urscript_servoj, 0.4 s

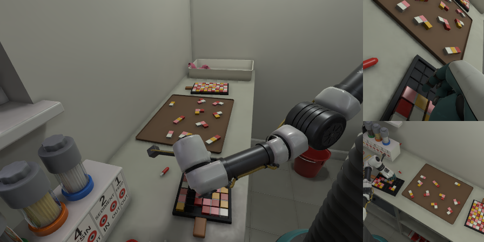R joints 48 -4 39 -37 -104 118, 548 -298 33, 0 -3 -100, -46 -89 2, 34, tips 15 12 124, 15 81 126, 6 43 72, -10 40 63, -21 39 56. Torso joints 364. Base. Camera 678 130 526, -20 -82 -53, -96 28 -7
servoj([0.8302, -0.0695, 0.6838, -0.6389, -1.8113, 2.0630])
rq_move(163)
set_thumb([0.015, 0.012, 0.124])
set_index([0.015, 0.081, 0.126])
set_middle([0.006, 0.043, 0.072])
set_ring([-0.010, 0.040, 0.063])
set_little([-0.021, 0.039, 0.056])
set_torso([0.364])
set_base([0.000, 0.000, 0.0000])

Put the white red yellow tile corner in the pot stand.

servoj([0.7814, -0.0195, 0.8472, -0.6321, -1.8806, 1.9110])
rq_move(152)
set_thumb([0.015, 0.009, 0.124])
set_index([0.015, 0.084, 0.126])
set_middle([0.007, 0.043, 0.073])
set_ring([-0.010, 0.040, 0.065])
set_little([-0.021, 0.039, 0.059])
set_base([0.000, 0.000, 0.0001])
